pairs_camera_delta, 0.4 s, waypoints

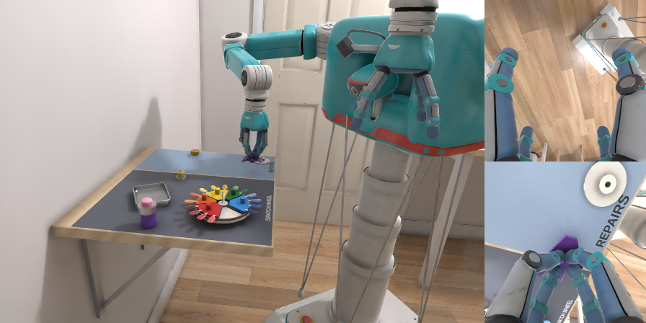R 31 -27 915, -4 93 38, 83 24 -51, 6, tips 0 -9 123, 9 0 123, 0 10 123, -11 0 123. L 241 -69 503, -3 92 38, -41 -36 84, 126, tips 0 73 123, 73 0 123, 0 -73 123, -73 0 123. Base. Camera 383, 3 -93 -38

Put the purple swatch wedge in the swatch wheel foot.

R: position x=-15 y=+8 z=-83 rotation rx=+0.4 ry=-7.2 rz=-3.1 grip=-6 thumb thumb_x=+0 thumb_y=+11 thumb_z=-6 index index_x=-16 index_y=+0 index_z=-10 middle middle_x=+0 middle_y=-17 middle_z=-11 ring ring_x=+16 ring_y=+0 ring_z=-10 | L: position x=+0 y=+0 z=+0 | base forward=+0 left=+0 turn_left=+0.0
